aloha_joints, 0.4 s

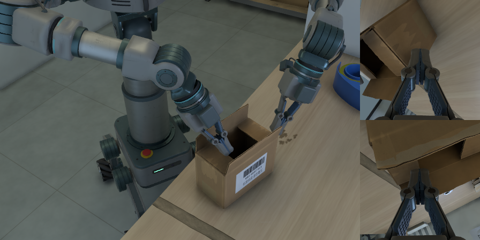R joints 112 22 -113 82 -73 48 -130, 632 -18 150, 27 38 -89, -14 93 35, 0. L joints 90 39 -83 82 102 -71 19, 602 138 114, 5 -44 -89, 37 84 -40, 0. Torso joints 263. Camera 1141 -311 753, -70 27 -67, 41 91 -6
[1.567, 0.679, -1.454, 1.423, 1.782, -1.247, 0.326, 0.00, 1.962, 0.389, -1.975, 1.434, -1.282, 0.834, -2.276, 0.00, 0.263]

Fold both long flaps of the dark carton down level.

[1.580, 0.554, -1.380, 1.104, 1.874, -1.298, 0.097, 0.00, 2.073, 0.454, -1.976, 1.613, -1.295, 0.858, -2.156, 0.00, 0.262]
